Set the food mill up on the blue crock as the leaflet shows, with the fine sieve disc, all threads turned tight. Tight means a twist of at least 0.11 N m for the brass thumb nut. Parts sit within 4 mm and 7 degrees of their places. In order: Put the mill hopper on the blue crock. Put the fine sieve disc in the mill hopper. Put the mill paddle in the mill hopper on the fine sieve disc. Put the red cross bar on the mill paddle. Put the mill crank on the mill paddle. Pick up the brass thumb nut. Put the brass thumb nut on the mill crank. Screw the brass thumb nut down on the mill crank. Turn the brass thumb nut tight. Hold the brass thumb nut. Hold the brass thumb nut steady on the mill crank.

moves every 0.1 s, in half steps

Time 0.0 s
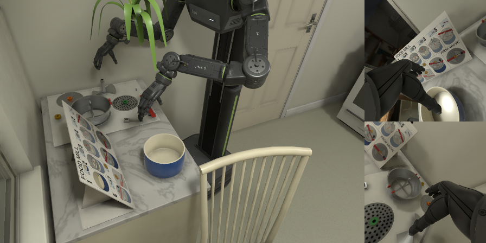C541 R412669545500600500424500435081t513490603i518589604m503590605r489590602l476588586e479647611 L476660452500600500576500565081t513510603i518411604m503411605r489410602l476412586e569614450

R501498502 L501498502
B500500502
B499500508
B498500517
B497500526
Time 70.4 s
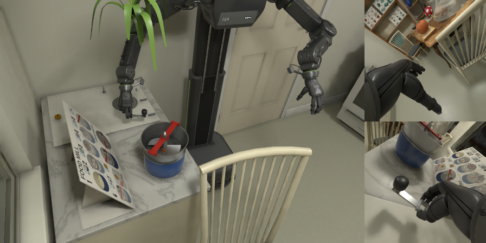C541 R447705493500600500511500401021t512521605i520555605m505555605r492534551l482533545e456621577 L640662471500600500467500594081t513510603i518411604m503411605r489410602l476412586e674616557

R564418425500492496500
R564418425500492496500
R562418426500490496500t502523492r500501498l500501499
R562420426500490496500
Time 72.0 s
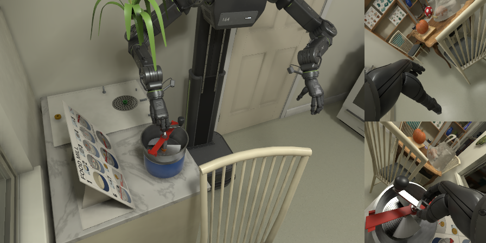C541 R491673437506600501530500404021t512521604i520555605m505555605r492534548l482534544e455623530 L640662471500600500467500594081t513510603i518411604m503411605r489410602l476412586e674616557

hold
hold
L500498504
hold
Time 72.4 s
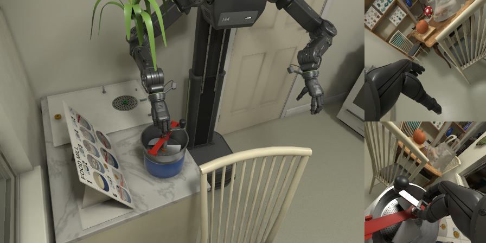C541 R492674436506600501530499405021t512521604i520555605m505555605r492534548l482534544e457625529 L640662471500600500467500594081t513510603i518411604m503411605r489410602l476412586e674616557

R501502502
R501514502501498497500
R502526504502496495500
R500530504502496495500
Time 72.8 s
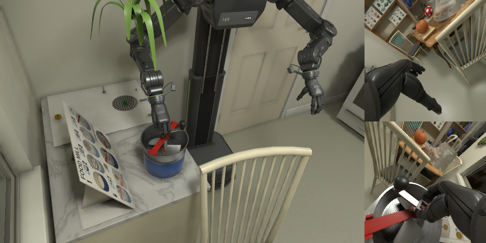C541 R492677436508600502531499405021t512521604i520555605m505555605r492534548l482534544e458625529 L640662471500600500467500594081t513510603i518411604m503411605r489410602l476412586e674616557

R500526504
hold
hold
R501500502
hold
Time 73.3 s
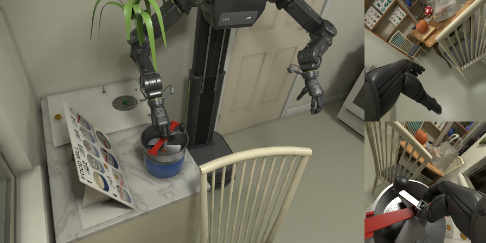C541 R492680437509600502532499405021t512521604i520555605m505555605r492534548l482534544e458626529 L640662471500600500467500594081t513510603i518411604m503411605r489410602l476412586e674616558

hold
R499504503
R499512503t501517495i499491498m500493498r500501499l500501499
R502512504500498500500t500506498i500497499m500497499r500501500l500501500
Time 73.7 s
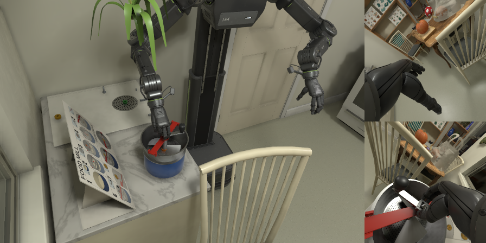C541 R492681436509600502532499405022t512521604i520556606m505556605r492535547l482534543e459627528 L640662471500600500467500594081t513510603i518411604m503411605r489410602l476412586e674616557

R502506504t500499500i500501500m500501500r500499500l500500501
Rt500499500i500501500m500501500r500499500l500499501
R499498503t500499500i500502500m500502500l500499500
R499488503500502500500t500498500i500502500m500502500
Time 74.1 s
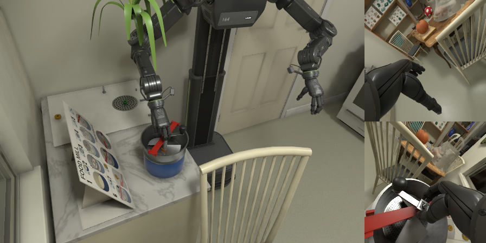C541 R492681437509600502532499405026t512519604i520558606m505558605r492534548l481534544e459627528 L640662471500600500467500594081t513510603i518411604m503411605r489410602l476412586e674616557

R499472503t500495500i500506500m500506500r500500501l500500501
R501446502t500493500i500508500m500508500r500500503l501499502
R502428504t500495500r500500506l501499504
R502438504l501500503
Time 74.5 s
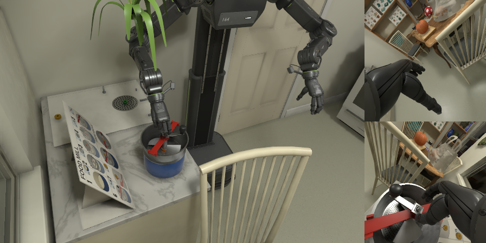C541 R492673437509600502532499405040t512513604i520565606m505565605r492534552l482533546e457624528 L640662471500600500467500594081t513510603i518411604m503411605r489410602l476412586e674616557

Rl500500502
Rr500500502l500500501
Rr500500502l500500501
Rl500500501
Rl500500501 B500500499
